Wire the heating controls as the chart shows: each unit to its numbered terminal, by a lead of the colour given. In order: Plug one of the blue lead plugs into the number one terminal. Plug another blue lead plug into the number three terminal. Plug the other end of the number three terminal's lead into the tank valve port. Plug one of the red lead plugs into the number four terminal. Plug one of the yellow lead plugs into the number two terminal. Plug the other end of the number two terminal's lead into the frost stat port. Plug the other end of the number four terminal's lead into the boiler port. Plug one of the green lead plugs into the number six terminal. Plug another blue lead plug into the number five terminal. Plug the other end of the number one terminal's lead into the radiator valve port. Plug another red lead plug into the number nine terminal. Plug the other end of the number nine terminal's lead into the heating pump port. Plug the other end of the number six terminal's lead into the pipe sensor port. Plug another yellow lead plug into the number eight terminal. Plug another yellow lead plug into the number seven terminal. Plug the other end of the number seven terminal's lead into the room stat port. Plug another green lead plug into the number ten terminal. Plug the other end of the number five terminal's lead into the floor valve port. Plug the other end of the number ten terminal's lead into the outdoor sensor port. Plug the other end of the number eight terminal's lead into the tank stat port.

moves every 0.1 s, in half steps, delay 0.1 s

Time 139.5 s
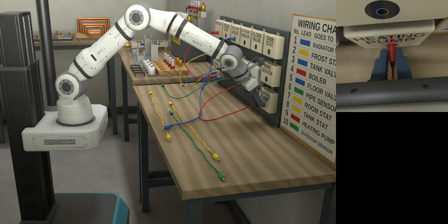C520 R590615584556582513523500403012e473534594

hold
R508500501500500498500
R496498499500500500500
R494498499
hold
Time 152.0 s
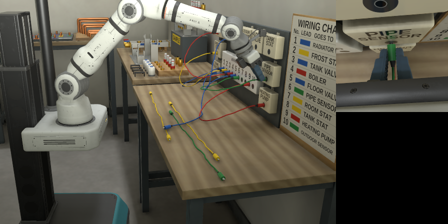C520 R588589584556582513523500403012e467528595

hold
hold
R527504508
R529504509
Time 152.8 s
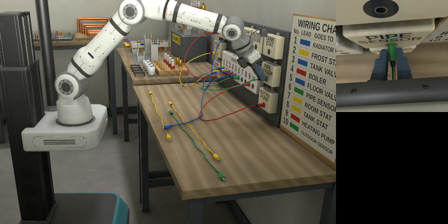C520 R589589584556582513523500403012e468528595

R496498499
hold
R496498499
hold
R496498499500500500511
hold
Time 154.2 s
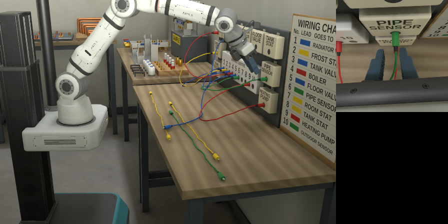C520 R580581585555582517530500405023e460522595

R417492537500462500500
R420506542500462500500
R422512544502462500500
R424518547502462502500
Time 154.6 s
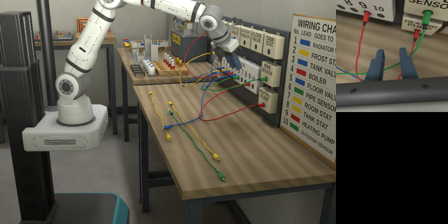C520 R563580593549582531554499416023e448514597

R426524547500462502500
R428528547500462500500
R430532548500460500500
R432536548500460502500
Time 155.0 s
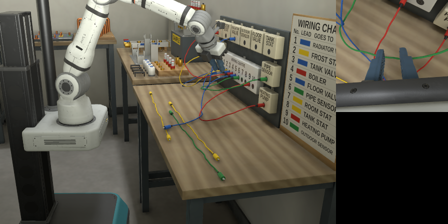C520 R548585602539582543574499433023e440510599

R434538548500462502500
R434538548500462502500
R434540546502462500500
R436544546502462500500
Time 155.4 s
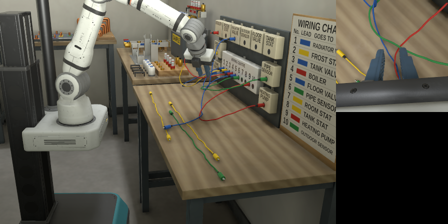C520 R535593612525582551590500456023e437509601

R436546546500462500500
R438546545500460502500
R440548545500460502500
R440550543500462502500
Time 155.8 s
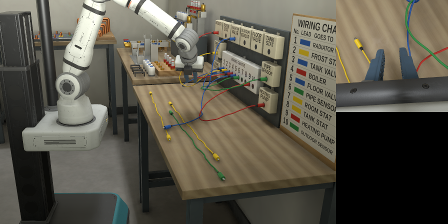C520 R522602621511582556598500482023e436508602

R440552543500462500500
R441552539500462500500
R443554538500462500500
R444552536500468500500
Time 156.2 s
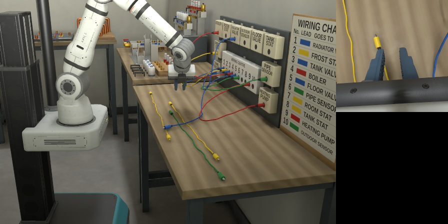C520 R511613630495582557600500509023e439509604

R449546530500474500500
R469528517
R489510506500494502500
hold
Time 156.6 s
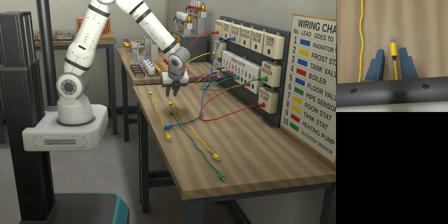C520 R502621635487582555597500523023e442510607

hold
R500500500
hold
R499510506
R498530514500496500500
R497542518500494500500
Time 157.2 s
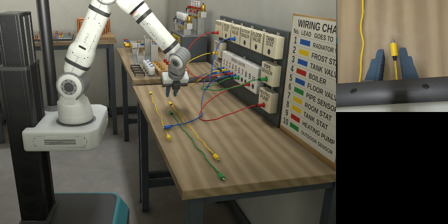C520 R502622636486582555597500524023e442511607

R500538514
R499530506500498498500
R500528502
R500524500
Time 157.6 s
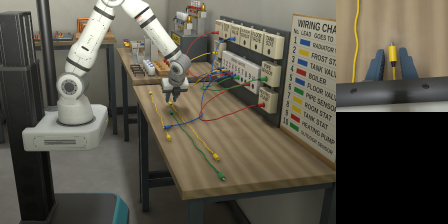C520 R502629638485582555596500527023e448513608

hold
hold
hold
R500500500500500500477
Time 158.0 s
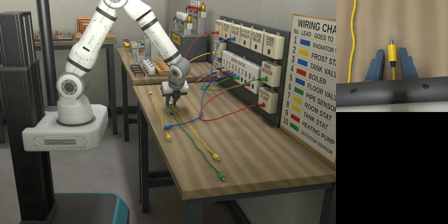C520 R502632638485582555596500527023e450514608

hold
hold
hold
hold
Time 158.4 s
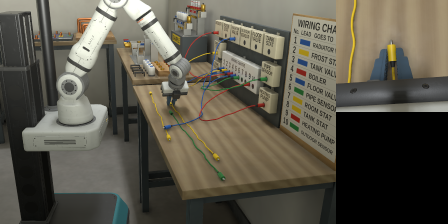C520 R502632638485582555596500527012e450514608

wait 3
R502470500500502500500
R504440499500506500500
R515424496500518500500
R527432496500530500500
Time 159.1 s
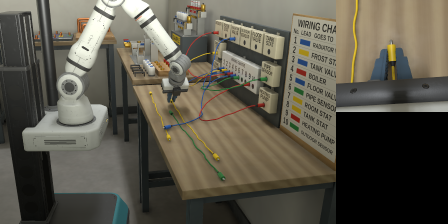C520 R503627638486582555597500525011e446512608

R539444494500536500500
R543452495500538500500
R548460493502540500500
R550464492500540500500
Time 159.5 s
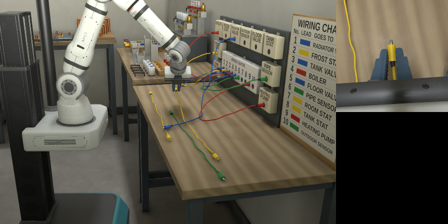C520 R509615637499582557600500502011e438509607

R554466490500538500500
R556470491500538500500
R556474489500540498500
R556476489500540498500
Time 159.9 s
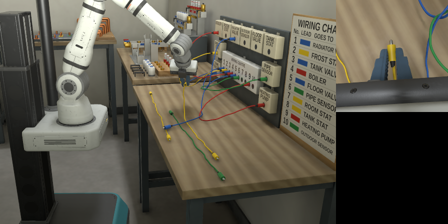C520 R520608635514582556597501475011e435508607

R558478489500540500500
R560482489500538500500
R560484489498538500500
R560486489498538498500
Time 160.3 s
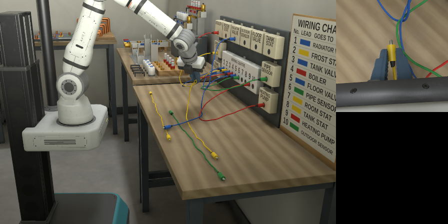C520 R532603633529582550586501449011e435508607

R562490490500540498500
R563492488500540498500
R563492488500540500500
R560496489500538500500
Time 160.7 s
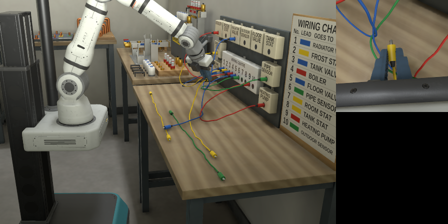C520 R545601631542582540569500428011e438509608

R560500491500538500500
R560502491498540500500
R560506491498540500500
R560508493500538498500
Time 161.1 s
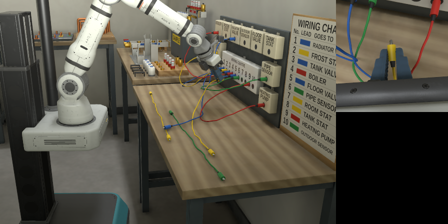C520 R557601628550582527547500412011e444512610

R559512497500534498500
R557514501500528498500
R538510502500516500500
hold
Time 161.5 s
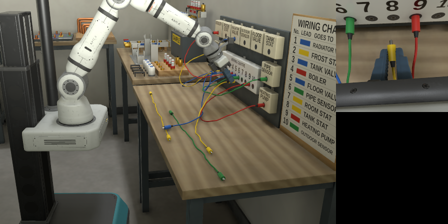C520 R569603628556582514525500403011e452516613

R500498500500502500500
R498498502
hold
hold
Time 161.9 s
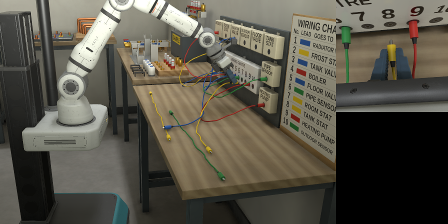C520 R571604628556582512522500402011e454517614

hold
hold
R512500502
R526500504
R532500505500498502500
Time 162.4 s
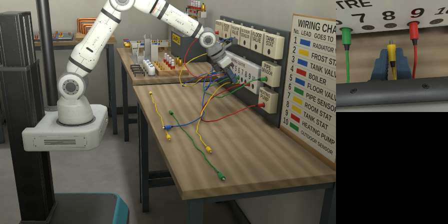C520 R572604628556582512522500402011e454517614

R529500507
R525498506500500498500
R521502505
R517502505501500496500
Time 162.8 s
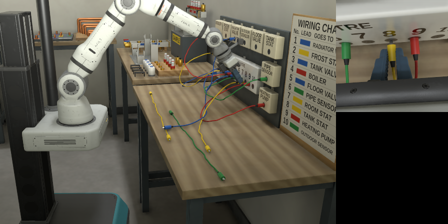C520 R578604629556582512522500402011e459521614

R519502505
R521502505
R523504506503500496500
hold
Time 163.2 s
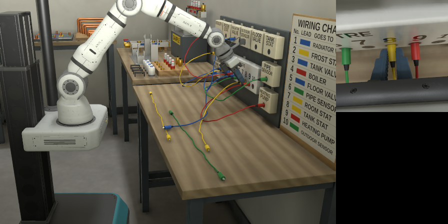C520 R580604630556582512522500402011e461522615

R517504505501500494500
hold
hold
R506500501500500498500
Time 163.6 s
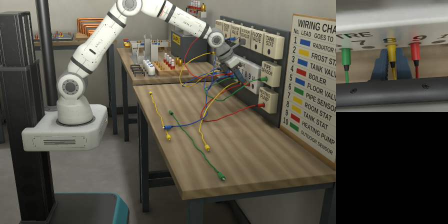C520 R580604630556582512522500402011e462522615

R496500499500500502500
R494498499
hold
hold
R494498499500500502511
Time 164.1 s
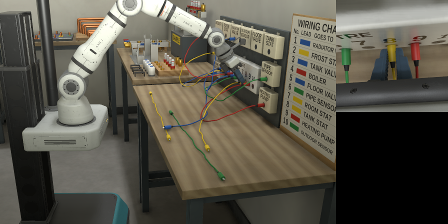C520 R580604630555582512522500402011e461522615

hold
hold
hold
R500502498
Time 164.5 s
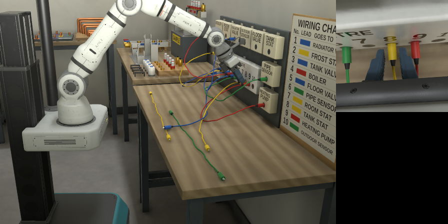C520 R579603630555583512522500402022e461522614

hold
R490486496
R473462494
R453446480500508500500
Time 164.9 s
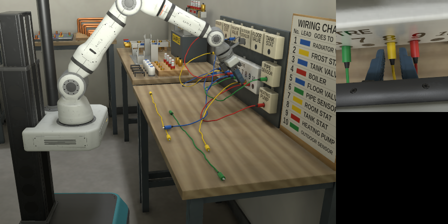C520 R578602629555583512522500402022e460521614

R435448461500522500500
R430462446500534500500
R429474438500538500500
R431486434500540500500
